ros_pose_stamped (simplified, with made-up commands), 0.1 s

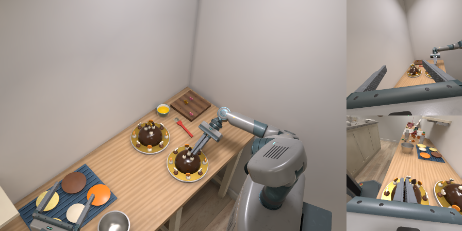R 384 -421 1024, 33 79 -52, 92 -39 0, 5. L 684 133 1337, 11 -99 -7, -99 -10 -8, 128. Base. Camera 207 482 2342, 21 -63 -75, -93 -37 5
right_pose: {position: {x: 0.3844, y: -0.4212, z: 1.0243}, orientation: {x: -0.727, y: -0.481, z: -0.409, w: 0.270}}
right_gripper: {position: 0.0055}
left_pose: {position: {x: 0.6841, y: 0.1332, z: 1.3367}, orientation: {x: 0.524, y: -0.511, z: 0.524, w: 0.435}}
left_gripper: {position: 0.1280}
base: {forward: 0.0000, left: 0.0000, turn_left: 0.000}

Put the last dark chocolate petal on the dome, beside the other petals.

right_pose: {position: {x: 0.3842, y: -0.4214, z: 1.0172}, orientation: {x: -0.727, y: -0.481, z: -0.409, w: 0.269}}
right_gripper: {position: 0.0069}
left_pose: {position: {x: 0.6841, y: 0.1330, z: 1.3367}, orientation: {x: 0.524, y: -0.511, z: 0.525, w: 0.435}}
